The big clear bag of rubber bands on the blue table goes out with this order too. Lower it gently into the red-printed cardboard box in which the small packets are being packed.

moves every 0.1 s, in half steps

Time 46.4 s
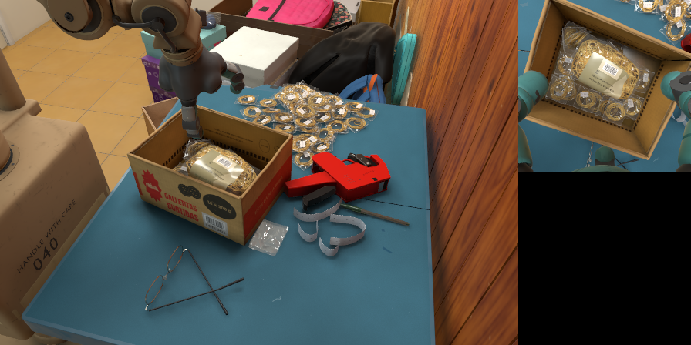C543 R472600403508593537579516441105t500437620i554531619m446531620e381493389

hold
hold
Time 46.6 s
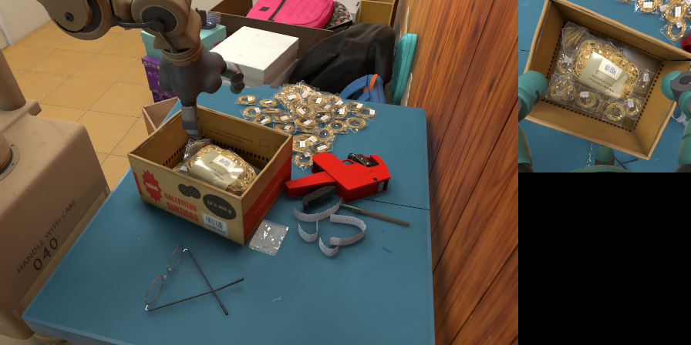C543 R472600403508593537579516441105t500437620i554531619m446531620e381493389

done
